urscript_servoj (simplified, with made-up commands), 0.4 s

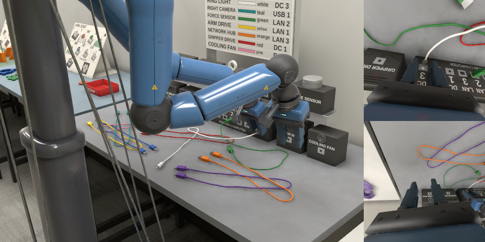R joints 28 -12 121 13 -93 -38, 394 -327 176, 33 7 -94, -22 97 -1, 34. L joints -30 29 45 -16 -53 37, 606 -33 54, 42 1 -91, 0 100 1, 34. Torso joints 837. Base. Camera -459 -929 654, 58 72 -38, 77 -64 -5
right: servoj([0.4850, -0.2129, 2.1106, 0.2212, -1.6245, -0.6697])
right: rq_move(163)
left: servoj([-0.5243, 0.4995, 0.7890, -0.2743, -0.9300, 0.6506])
left: rq_move(163)
set_torso([0.837])
set_base([0.000, 0.000, 0.0000])

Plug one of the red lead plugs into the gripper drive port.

right: servoj([0.4859, -0.2163, 2.1153, 0.2218, -1.6249, -0.6704])
left: servoj([-0.5493, 0.3490, 1.1207, -0.2560, -1.0934, 0.6184])
